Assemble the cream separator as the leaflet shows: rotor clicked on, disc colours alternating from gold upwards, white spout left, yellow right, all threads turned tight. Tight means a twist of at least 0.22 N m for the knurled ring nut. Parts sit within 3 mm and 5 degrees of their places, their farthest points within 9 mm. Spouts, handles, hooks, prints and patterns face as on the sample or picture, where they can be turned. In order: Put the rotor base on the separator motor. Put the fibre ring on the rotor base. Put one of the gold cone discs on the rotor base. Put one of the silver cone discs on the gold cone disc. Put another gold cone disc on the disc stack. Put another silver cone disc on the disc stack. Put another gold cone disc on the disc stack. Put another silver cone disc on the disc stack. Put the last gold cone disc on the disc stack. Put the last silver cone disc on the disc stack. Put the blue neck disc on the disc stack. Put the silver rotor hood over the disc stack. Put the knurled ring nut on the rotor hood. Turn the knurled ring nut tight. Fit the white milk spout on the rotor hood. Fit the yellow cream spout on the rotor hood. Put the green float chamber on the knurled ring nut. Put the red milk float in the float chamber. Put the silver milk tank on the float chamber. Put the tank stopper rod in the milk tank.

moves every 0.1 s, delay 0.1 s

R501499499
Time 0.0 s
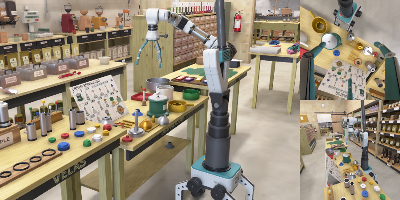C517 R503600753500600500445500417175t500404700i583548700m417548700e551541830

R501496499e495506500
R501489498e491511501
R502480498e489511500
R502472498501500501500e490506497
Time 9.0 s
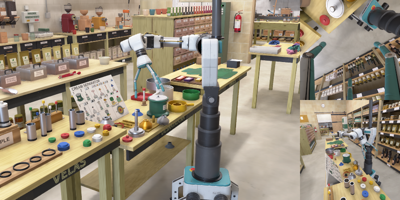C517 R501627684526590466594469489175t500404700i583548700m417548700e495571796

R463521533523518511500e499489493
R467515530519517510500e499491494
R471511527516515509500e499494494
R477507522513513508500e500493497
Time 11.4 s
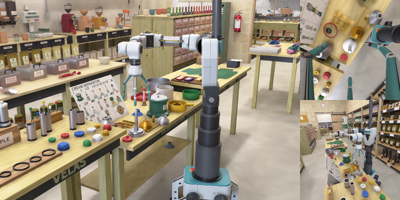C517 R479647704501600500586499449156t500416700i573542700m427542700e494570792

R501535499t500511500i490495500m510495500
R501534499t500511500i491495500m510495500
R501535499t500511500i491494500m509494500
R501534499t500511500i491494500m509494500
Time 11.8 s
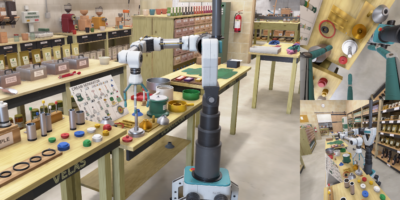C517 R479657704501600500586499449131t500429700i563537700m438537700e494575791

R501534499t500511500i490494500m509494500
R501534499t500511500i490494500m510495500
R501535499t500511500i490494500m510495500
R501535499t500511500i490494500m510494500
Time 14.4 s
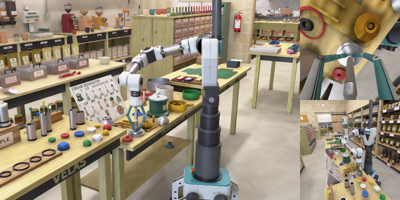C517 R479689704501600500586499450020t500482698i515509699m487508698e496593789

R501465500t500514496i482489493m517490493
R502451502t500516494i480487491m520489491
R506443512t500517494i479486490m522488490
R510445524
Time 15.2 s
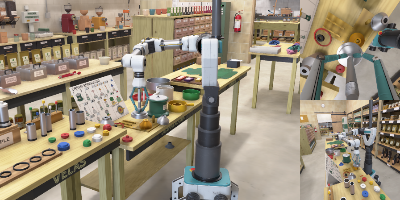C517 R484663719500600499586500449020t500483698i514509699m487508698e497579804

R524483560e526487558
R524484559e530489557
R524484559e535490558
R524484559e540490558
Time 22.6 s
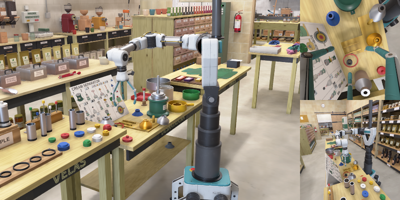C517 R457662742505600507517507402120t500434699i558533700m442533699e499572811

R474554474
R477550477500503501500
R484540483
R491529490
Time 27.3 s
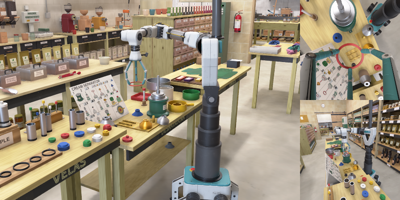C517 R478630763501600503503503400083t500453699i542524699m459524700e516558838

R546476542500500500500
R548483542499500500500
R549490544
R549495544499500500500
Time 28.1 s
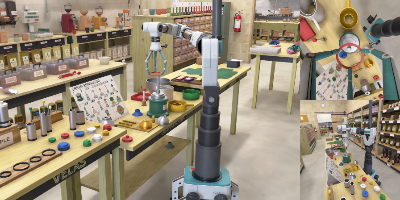C517 R510622793500600500503500400083t500453699i542524699m459524700e554559866

R508507505
R503504501500500499500
hold
hold
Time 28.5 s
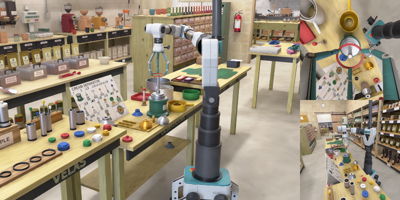C517 R513625796500600500503500400083t500453699i542524699m459524700e561561869

hold
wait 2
R501509498
R501521498
R501538498
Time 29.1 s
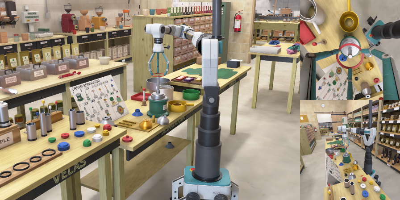C517 R512625796500600500503500400083t500453699i542524699m459524700e561561869

R501550498
R501558498
R501559499e503516502
R501552499
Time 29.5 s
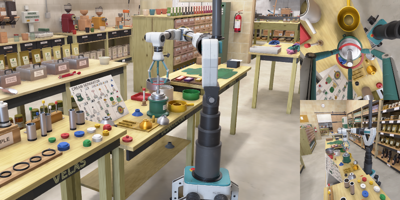C517 R513641796501600500503500400083t500453699i542524699m459524700e560567869

R501543499
R501529498
R501517499
hold
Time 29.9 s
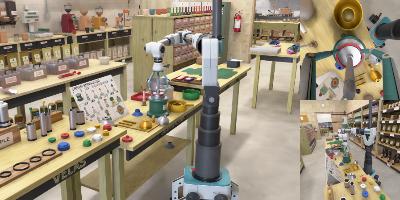C517 R512658796501600500503500400083t500453699i542524699m459524700e559571869

hold
R501501499
hold
hold
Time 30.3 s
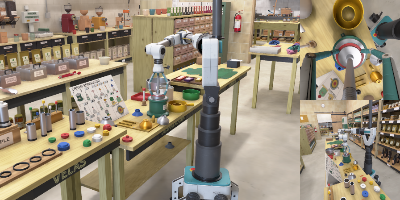C517 R512659796500600500503500400083t500452699i542524699m459524700e560571869

R501500499t500511499i485492498m514491498
Rt500499500i496498500m503498500
R501499499t500488500i509505500m490505500
R501498499t500484500i514508500m485508500
R501493499t500483500i516509500m483510500
R501485499t500493500i508505500m491505500
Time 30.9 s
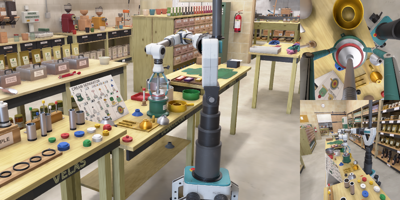C517 R513659796500600500503500400108t500439699i552530699m448530700e560571869

R501471498t500499500i501501500m498501500
R501458499
R500450499m502499500
R501449499
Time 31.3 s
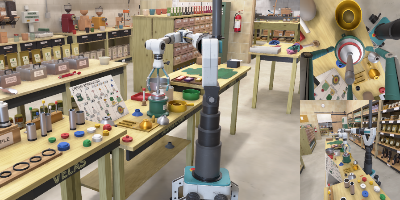C517 R513649796500600500503500400117t500435699i556532699m443532700e560569869

R501456498m501500500
R501465498
R501479499
R501489499
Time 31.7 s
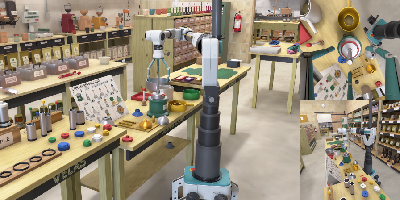C517 R513634796500600500503500400116t500435699i556532699m444532700e561565869

hold
hold
hold
R500492498500499500500t500504500i497498500m502499500e504496502
R500483498500498500500t500509500i492496500m507496500e504493500
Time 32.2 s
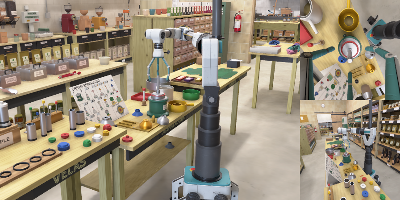C517 R513633796500600500503500400116t500435699i556532699m444532700e561564869

R499467495500497500500t500513500i489494500m510494500e500487499
R499455490500496500500t500513500i489494500m510494500
R495450481500495500500t500512500i490494500m510494500
R493456470500495500500t500512500i490494500m510494500
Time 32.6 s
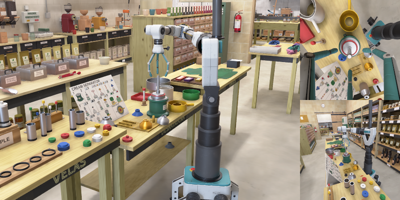C517 R512624795500600500506500400092t500449699i545526699m454527700e559560868

R489474458500495500500t500512500i490494500m510494500
R486495450500496500500t500512500i490494500m510494500
R485515447500496500500t500510500i490494500m510494500
R486530448500496500500t500505500i496497500m504497500e453500471
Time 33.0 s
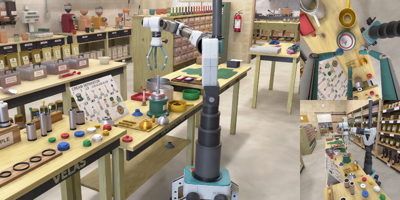C517 R508614780500600500512500401059t500466699i531518699m468519700e540553858

R487540451500495500500t500503500i496497500m505497500
R488544454500495501500t500503499i496498499m504498499
R488547456499495501500t500507499i491495498m509495498
R489549457499495501500t500501500i499500500m502499500
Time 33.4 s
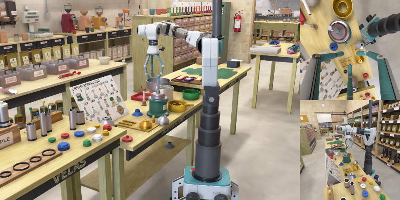C517 R503628764500600501518501402045t500472699i525514699m474515699e524556847

R489550459499495500500t500498501m499501501
R490551460500496500500t500496501
R489551461500496501500e471524467
R490551460500495501500
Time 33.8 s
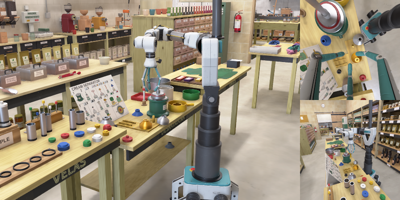C517 R499646750501600500523500403045t500471699i525515699m475515700e512565834

R490551461499495501500
R490551461499495501500
R490550463499496501500
R491547466500496501500
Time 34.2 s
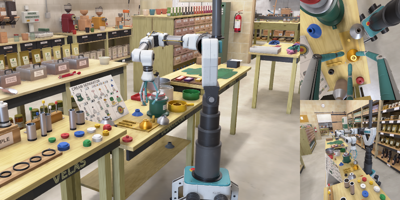C517 R495662738501600500528500404045t500471700i525515699m475515700e505572824

R494537475500496500500
R497527485
R499514494499498501500
R501506498
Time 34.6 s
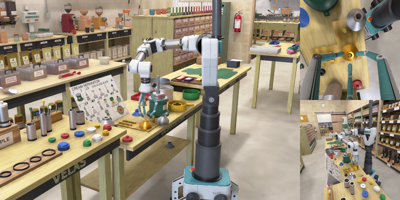C517 R493676728501600501533500405045t500471700i525515699m475515700e501581814

R501501499
hold
hold
hold
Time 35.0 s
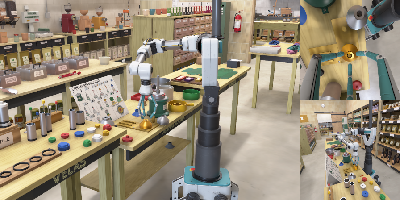C517 R493678728500600500534500406045t500471700i525515699m475515700e501582814

hold
R500508499t500501500i499499500m502499500e499501497
R499516499t500506499i494496499m507496498e500507498
R499518500t500502500i499499500m502499500e500508498
R499512500t500503499i497498499m503498499e501508499
Rt500499501i501501501m498501501
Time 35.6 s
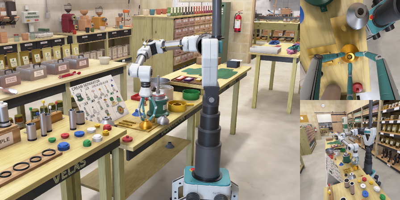C517 R492683728500600500534500406037t500474699i522513699m479512699e501584813

R501501499
hold
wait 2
Rt500506500i495497500m504497500
hold
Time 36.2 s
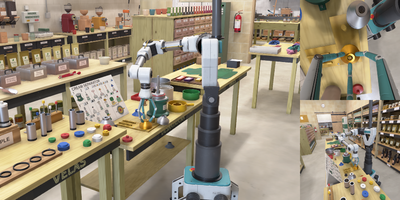C517 R492684728500600500534500406039t500474700i523513700m478513700e501585813

Rt500506500i495497500m504497500
Rt500503499i498499499m502499499
Rt500507497i493496497m507496497
Rt500507497i491495497m508496497
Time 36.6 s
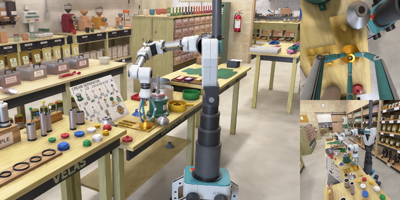C517 R492684728500600500534500406030t500479700i519511700m481510699e501585813

Rt500508498m508496498
Ri491495497
Rt500507499
hold
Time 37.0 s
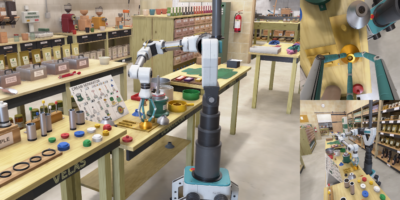C517 R492684728500600500534500406028t500480699i518511699m482510699e501584813

hold
R501492499
R501481499
R501463500
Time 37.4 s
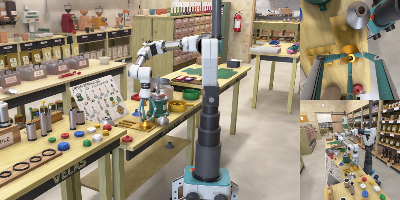C517 R492683728500600500534500406027t500481699i518511699m482510699e501584813

R502449503
R505441513
R508439523
R512442534e520466538
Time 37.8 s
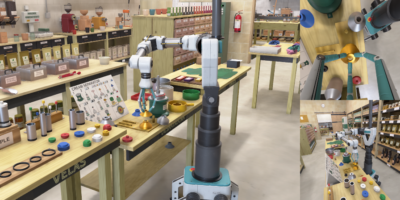C517 R493666731499600499534500406027t500481699i518511699m482510699e502576816

R514445541e526468543
R515448544501500499500e530469544
R515449545e534473545
R515450545
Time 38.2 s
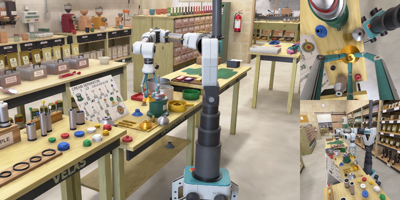C517 R498645747500600500534500406027t500481699i518511699m482510699e512562834

R515450545
R516451546
R516452547
R517456550
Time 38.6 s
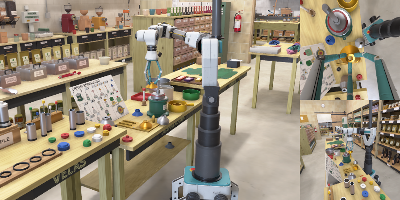C517 R502630762500600500534500406027t500481699i518511699m482510699e523557846

R517460552
R518469556
R519480558
R518500553
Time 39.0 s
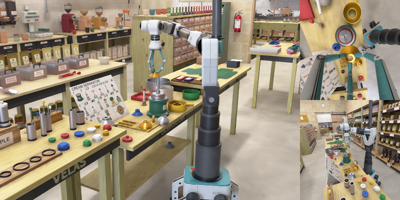C517 R508617781500600499534500406027t500481699i518511699m482510699e541555859

R516516544
R510524528e538515516
R505523514
R502514503
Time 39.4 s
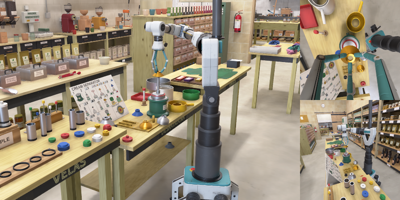C517 R512622796500600499534499406027t500481699i518511699m482510699e559561868

R501507499
hold
Rt500506498i492494497m509496497
hold
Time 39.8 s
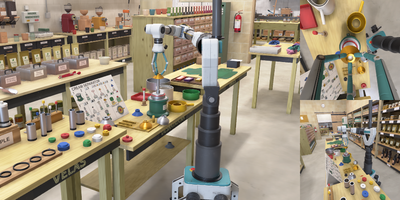C517 R513625796500600500534500406027t500481699i518511699m482510699e561561869

hold
hold
R500500499
R500503500
R500508500
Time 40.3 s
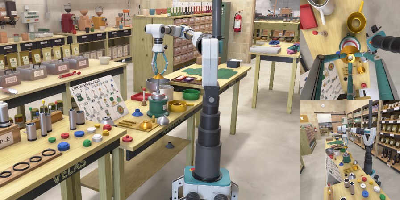C517 R512625796500600500534500406027t500481699i518511699m483511699e561562869

R501515499i492495498m507495498
R501525499
R501535498
R501540499i491494497
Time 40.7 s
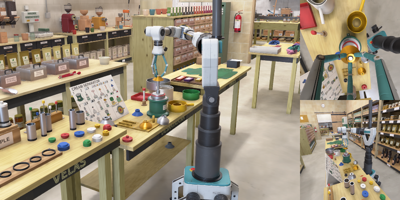C517 R512630796500600500534500406027t500481699i518511699m483511699e561563869

R501542499
R501539499
R501535499
R501525499e503504501
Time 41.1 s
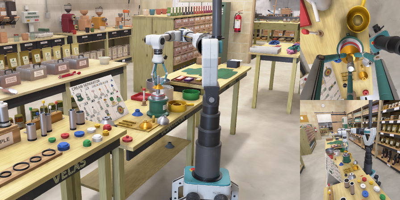C517 R512645796501600500534500406027t500481699i518511699m483510699e561568870

R501515499e504502501
R501506499
hold
hold
